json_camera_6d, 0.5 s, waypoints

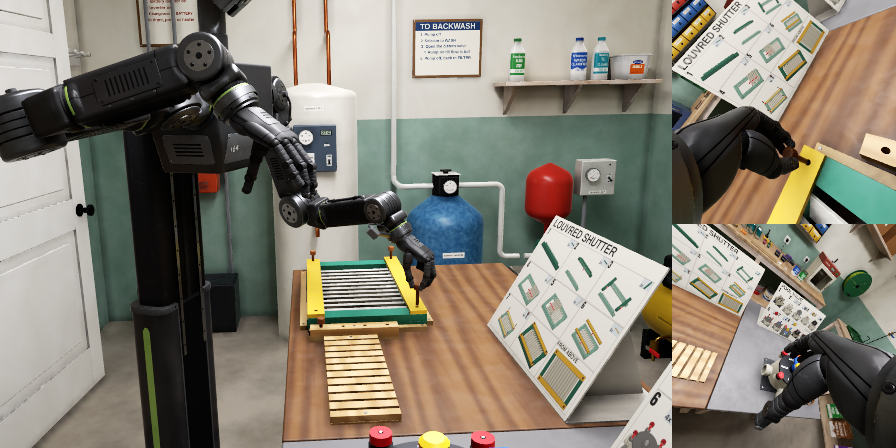R -81 -50 826, 2 98 22, 94 6 -32, 81, tips 13 -10 103, 18 89 104, 3 90 105, -11 90 102, -24 88 86. L 194 143 1373, 1 98 20, -89 -8 44, 11, tips 12 -25 105, 20 -48 106, 5 -49 106, -9 -36 47, -18 -35 43. Base. Camera 539, -2 -98 -21
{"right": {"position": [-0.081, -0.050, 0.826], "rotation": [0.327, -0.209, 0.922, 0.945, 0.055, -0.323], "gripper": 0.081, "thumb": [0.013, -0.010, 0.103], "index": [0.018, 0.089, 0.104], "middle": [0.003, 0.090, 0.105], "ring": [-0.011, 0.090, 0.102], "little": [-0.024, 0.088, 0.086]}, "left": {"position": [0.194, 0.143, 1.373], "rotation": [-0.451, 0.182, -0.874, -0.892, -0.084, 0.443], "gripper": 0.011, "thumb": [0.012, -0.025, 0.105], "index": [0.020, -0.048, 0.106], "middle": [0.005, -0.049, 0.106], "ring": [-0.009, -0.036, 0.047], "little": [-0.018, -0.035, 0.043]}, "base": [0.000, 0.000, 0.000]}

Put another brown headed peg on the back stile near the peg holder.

{"right": {"position": [-0.082, -0.050, 0.826], "rotation": [0.327, -0.208, 0.922, 0.945, 0.055, -0.323], "gripper": 0.081, "thumb": [0.013, -0.010, 0.103], "index": [0.018, 0.089, 0.104], "middle": [0.003, 0.090, 0.105], "ring": [-0.011, 0.090, 0.102], "little": [-0.024, 0.088, 0.086]}, "left": {"position": [0.194, 0.157, 1.376], "rotation": [-0.451, 0.181, -0.874, -0.892, -0.083, 0.444], "gripper": 0.000, "thumb": [0.013, -0.036, 0.103], "index": [0.019, -0.043, 0.104], "middle": [0.005, -0.044, 0.104], "ring": [-0.009, -0.036, 0.047], "little": [-0.018, -0.035, 0.043]}, "base": [0.000, 0.000, 0.000]}
